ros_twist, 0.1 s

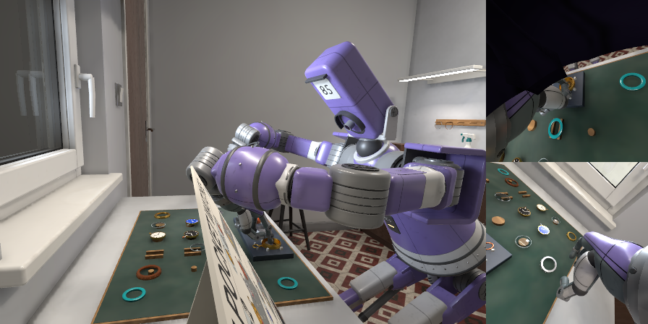R 541 -241 861, 0 0 -100, 98 18 0, 28, tips 16 17 107, 16 77 108, 6 44 74, -10 40 66. L 522 103 816, 0 0 -100, 88 47 0, 0, tips 32 -78 95, 29 -110 121, 5 -40 64, -10 -38 58. Base. Camera 675 716 1114, -21 -96 -15, -98 21 3

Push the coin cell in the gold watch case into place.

right_twist: {linear: {x: 0.000, y: 0.000, z: 0.000}, angular: {x: 0.00, y: 0.00, z: 0.00}}
right_gripper: {position: 0.029}
right_thumb: {thumb_x: 0.000, thumb_y: 0.000, thumb_z: 0.000}
right_index: {index_x: 0.000, index_y: 0.000, index_z: 0.000}
right_middle: {middle_x: 0.000, middle_y: 0.000, middle_z: 0.000}
right_ring: {ring_x: 0.000, ring_y: 0.000, ring_z: 0.000}
left_twist: {linear: {x: -0.016, y: 0.008, z: -0.012}, angular: {x: 0.00, y: 0.00, z: 0.00}}
left_gripper: {position: 0.000}
left_thumb: {thumb_x: 0.000, thumb_y: 0.000, thumb_z: 0.000}
left_index: {index_x: 0.000, index_y: 0.000, index_z: 0.000}
left_middle: {middle_x: 0.000, middle_y: 0.000, middle_z: 0.000}
left_ring: {ring_x: 0.000, ring_y: 0.000, ring_z: 0.000}
cmd_vel: {linear: {x: 0.000, y: 0.000}, angular: {z: 0.00}}
